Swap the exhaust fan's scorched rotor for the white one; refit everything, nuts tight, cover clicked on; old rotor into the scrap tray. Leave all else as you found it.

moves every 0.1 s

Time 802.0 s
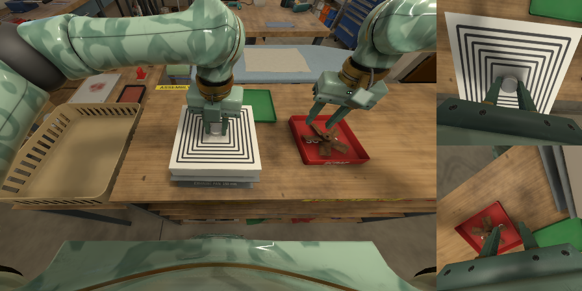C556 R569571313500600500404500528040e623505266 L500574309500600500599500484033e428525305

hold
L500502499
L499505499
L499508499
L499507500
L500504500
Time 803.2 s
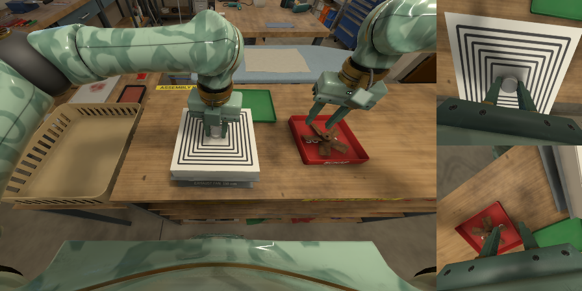C556 R569571313500600500404500528040e623505267 L500578309500600500599500484033e428527305

L500514499
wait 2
R500500501 L499509499
L499505499
L499501499
L500497499
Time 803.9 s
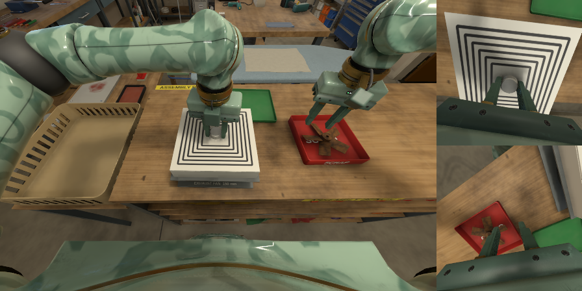C556 R569571313500600500404500528040e623505267 L500577309500600501599500484033e427527305

L500496499
hold
hold
L500498499499500500519
L500500499
hold
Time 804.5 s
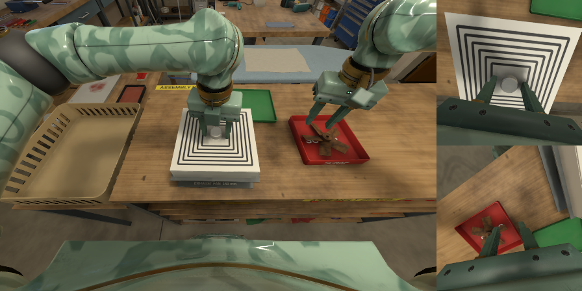C556 R569571313500600500404500528040e623505266 L500577309500600500599500484052e428527305

L499500500
L499491500500500500500
L497482499
L483477499
L467477500500500500518
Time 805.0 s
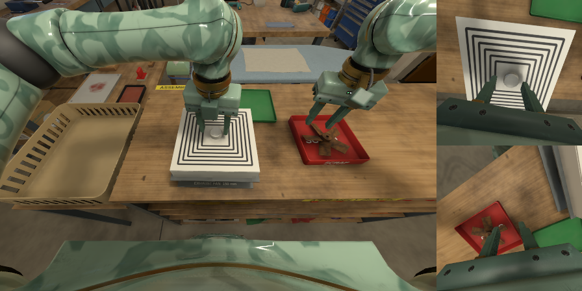C556 R569571313500600500404500528040e623505266 L497572309500600500599500484052e425522304

L455481501
L449486501
L447490501
L447491501
L447491501
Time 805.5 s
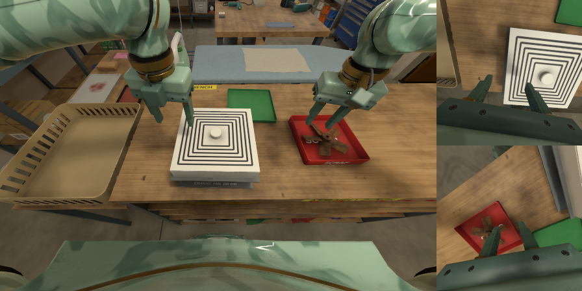C556 R569571313500600500404500528040e623505266 L472564310501600500599499484070e401519294

L446491501
L446491501
L447492500
L447493500
L449495501
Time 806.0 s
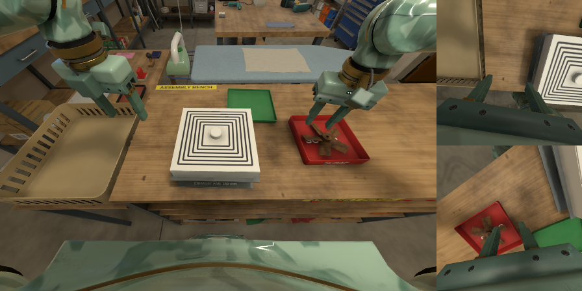C556 R569571313500600500404500528040e623505266 L445560310501600500599499484070e381521278

L460499501
L473504500
L486504500
hold
hold
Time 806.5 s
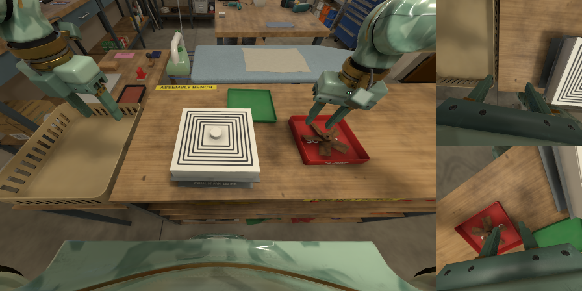C556 R569571313500600500404500528040e623505266 L432561311501600500599499484070e375523270

hold
hold
hold
hold
hold
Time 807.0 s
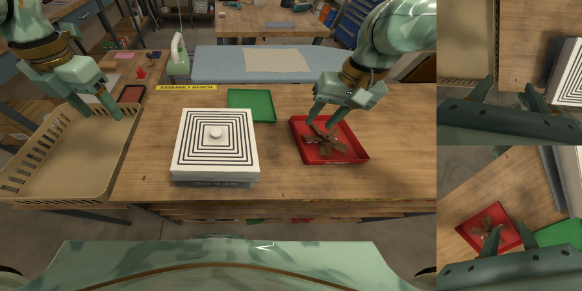C556 R569571313500600500404500528040e623505266 L432561311500600500599500484070e375523270

hold
hold
hold
hold
hold
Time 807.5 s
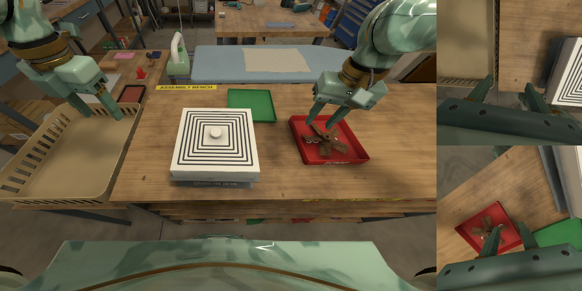C556 R569571313500600500404500528040e623505266 L432561311500600500599500484070e375523270

done
